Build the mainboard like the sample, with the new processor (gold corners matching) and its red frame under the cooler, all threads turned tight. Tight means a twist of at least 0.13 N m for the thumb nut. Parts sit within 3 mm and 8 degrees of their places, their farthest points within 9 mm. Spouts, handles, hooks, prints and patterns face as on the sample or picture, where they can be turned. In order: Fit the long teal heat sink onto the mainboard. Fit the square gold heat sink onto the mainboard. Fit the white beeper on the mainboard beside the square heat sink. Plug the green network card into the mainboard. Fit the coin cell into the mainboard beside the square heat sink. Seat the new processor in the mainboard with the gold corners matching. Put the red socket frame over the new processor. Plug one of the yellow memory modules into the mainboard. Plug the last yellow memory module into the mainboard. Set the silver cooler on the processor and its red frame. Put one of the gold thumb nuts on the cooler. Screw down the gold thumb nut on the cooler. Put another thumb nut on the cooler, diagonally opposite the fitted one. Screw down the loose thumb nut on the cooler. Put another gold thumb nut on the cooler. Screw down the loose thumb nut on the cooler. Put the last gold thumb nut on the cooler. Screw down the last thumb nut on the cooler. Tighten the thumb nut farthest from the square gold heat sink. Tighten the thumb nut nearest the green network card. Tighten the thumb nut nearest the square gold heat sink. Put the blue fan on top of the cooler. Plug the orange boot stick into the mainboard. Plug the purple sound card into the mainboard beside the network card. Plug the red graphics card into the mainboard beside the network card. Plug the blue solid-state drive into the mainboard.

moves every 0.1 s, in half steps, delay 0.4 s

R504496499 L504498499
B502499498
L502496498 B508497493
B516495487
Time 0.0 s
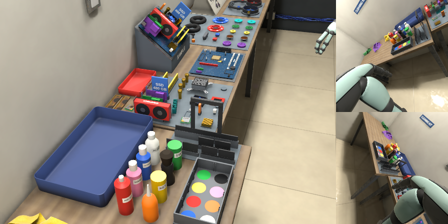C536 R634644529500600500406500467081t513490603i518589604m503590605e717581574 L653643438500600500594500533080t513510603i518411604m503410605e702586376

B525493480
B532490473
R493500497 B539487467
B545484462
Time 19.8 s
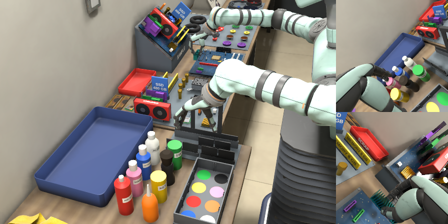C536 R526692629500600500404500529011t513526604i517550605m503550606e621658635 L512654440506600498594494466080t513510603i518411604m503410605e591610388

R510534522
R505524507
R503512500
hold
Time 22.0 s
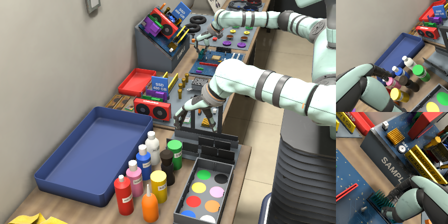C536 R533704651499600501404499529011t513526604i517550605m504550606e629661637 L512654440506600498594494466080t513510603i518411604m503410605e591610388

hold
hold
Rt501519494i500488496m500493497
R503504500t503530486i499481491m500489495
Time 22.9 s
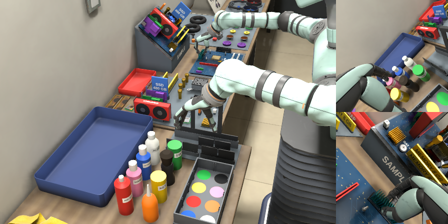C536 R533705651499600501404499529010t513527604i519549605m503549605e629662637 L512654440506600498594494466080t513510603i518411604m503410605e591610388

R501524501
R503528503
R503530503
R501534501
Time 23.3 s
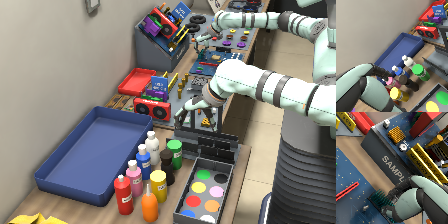C536 R533705651498600501404498529009t512527604i518549605m503549605e629662637 L513654440505600498594494466080t513510603i518411604m503410605e590610388

hold
hold
R503512503t505531485i499481491m502489495
R503496503t501511497i500493498m501496499
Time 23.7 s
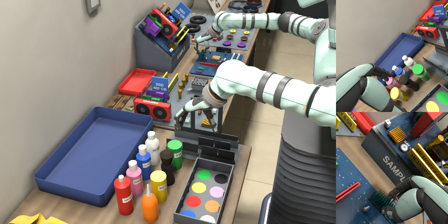C536 R533706651498600502404498529009t512527604i518549605m502549605e628663636 L513655440506600498594494466080t513510603i518411604m503410605e590610388

R501492501t500499500i500501500m500501500
R503490500t499499500
R504474501t499500499i500503500m499502500
R504456496t499502500i500500499m499500500
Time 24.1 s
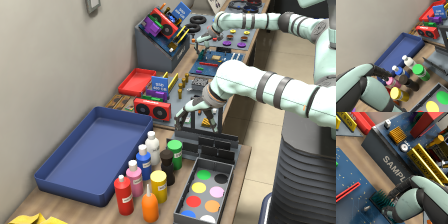C536 R533705651498600502404498529010t512527604i517549605m502549605e628663636 L513655440506600498594494466080t513510603i518411604m503410605e590610388

R502448480t500499500i500503500m500503500
R500452460t501493500i500509500m501510500
R499468432t501488500i500515501m501515500
R499486411t501487500i500515500m501516500
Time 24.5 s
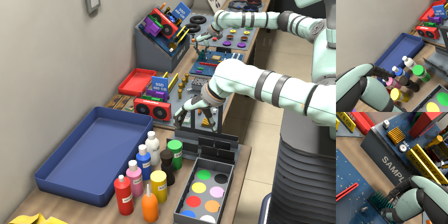C536 R532703652499600501404499529015t512523605i518551605m502550605e629661637 L512654441506600498594494466080t513510603i518411604m503410605e591610388

R498494400m501511500
R498496394497502500500
R499498392i500502500m501502500
R498498394
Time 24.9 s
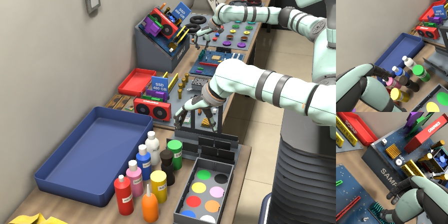C536 R532694643499600502404499529027t512519605i518558605m502558605e629657638 L512654440506600498594494466080t513510603i518411604m503410605e591610388

R498498394
R498496394499502499500
R499496395
R498496397
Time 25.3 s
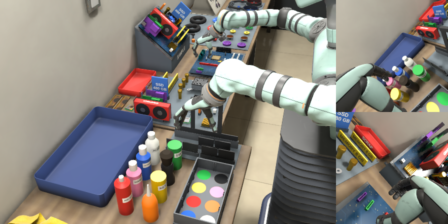C536 R531694620499600501405498531046t513510605i518568605m503569605e625658637 L512654440506600498594494466080t513510603i518411604m503410605e591610388

R498496394
R498496394500502500500
R499496395
R499496395
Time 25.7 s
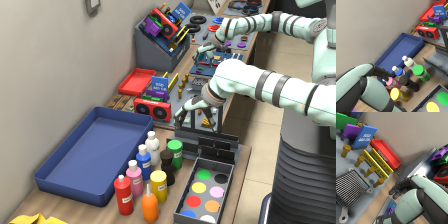C536 R531694597499600501405499532047t513509605i518569605m503569605e614660632 L512654440506600498594494466080t513510603i518411604m503410605e591610388

R498496397
R498496397497502500500
R499496395
R499494395
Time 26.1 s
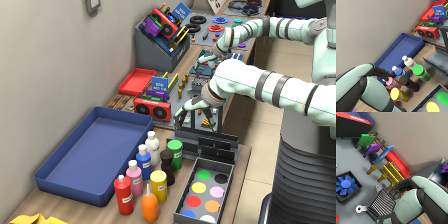C536 R530693573499600501405499532047t513509605i518569605m503569605e599661623 L512654440506600498594494466080t513510603i518411604m503410605e591610388

R499494395
R499496398499502499500
R501500402
R500508409
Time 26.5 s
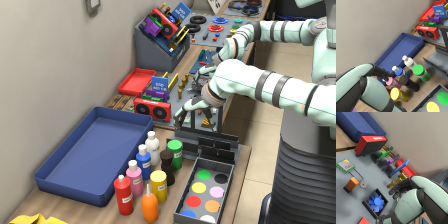C536 R529693550499600501406499533047t513509605i518569605m503569605e584660609 L512654440506600498594494466080t513510603i518411604m503410605e591610388

R502526435
R502540462e496536462
R502536483499500501500e503538481
R503526497
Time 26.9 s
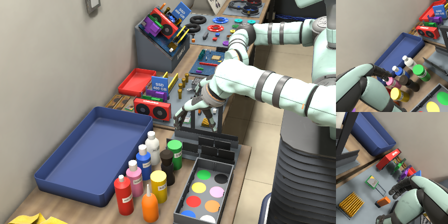C536 R528693527500600501406500535047t513509605i518569605m503569605e572656590 L512655440506600498594494466080t513510603i518411604m503410605e591610388

R504512501
R504502501
hold
hold
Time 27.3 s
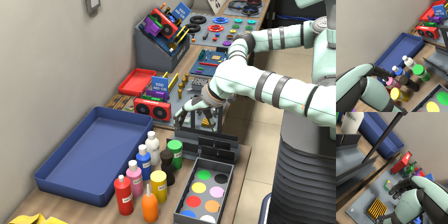C536 R528701517500600500406500535047t513509605i518569605m503569605e570661581 L512655440506600498594494466080t513510603i518411604m503410605e591610388

hold
hold
R503496503
hold
R503496503
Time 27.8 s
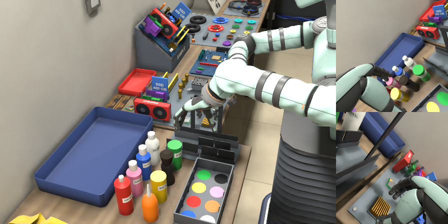C536 R528703517500600500406500535047t513509605i518569605m503569605e571662581 L512655440506600498594494466080t513510603i518411604m503410605e591610388

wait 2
R501510501
R501520501
R503520500
R503516500500498500500t500503500i500497500m500497500
R501510501t500506500i500495500m500495500
R501504501i500495500m500495500
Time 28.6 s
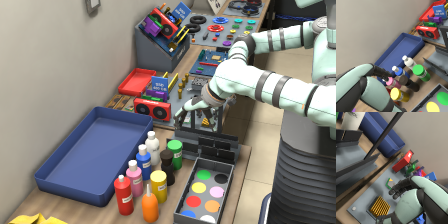C536 R528704517500600500406500535047t513509605i518569605m503569605e571663581 L512654440506600498594494466080t513510603i518411604m503410605e591610388

Rt500505500i500495500m500495500
R504498501t500504500i500495500m500495500
R504498501t500504500i500495500m500495500
R501500501t500500499i500501500m500499500
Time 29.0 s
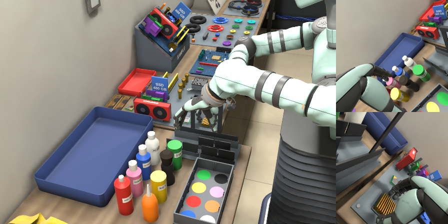C536 R528708517500600500406500534043t513512605i518566605m503567605e572666581 L512655440506600498594494466080t513510603i518411604m503410605e591610388

Rt500506499i500497499m500498499
R504500501t501513498i500493499m500497499
Rt501517497i500490498m500495499
R501494501
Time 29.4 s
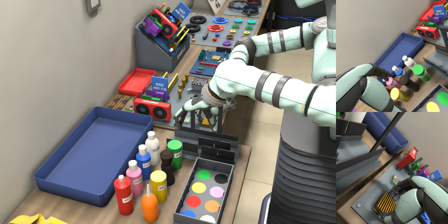C536 R528708517500600500406500534034t513516605i518562605m503562606e572666581 L512655440506600498594494466080t513510603i518411604m503410605e591610388

R501478501t501516496i499488497m500493498
R504460504
R510442516i499489498
R515432535
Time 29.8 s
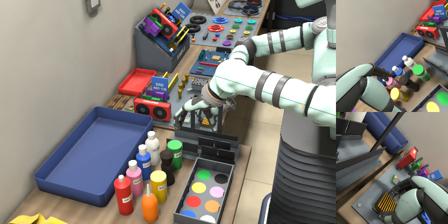C536 R528709517500600500406500534032t513518604i518561605m503562605e572666581 L512654440506600498594494466080t513510603i518411604m503410605e591610388

R524448561
R532472584
R536490598e542504591
R538498603e554512590
